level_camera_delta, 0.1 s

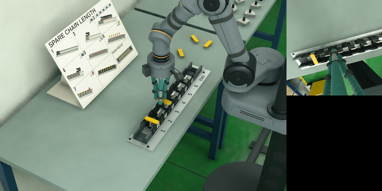R 63 1200 1319, 1 100 1, 2 -1 100, 21. Base. Camera 1272, 0 67 74, 100 0 0

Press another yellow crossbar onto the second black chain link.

R483507476499498501491
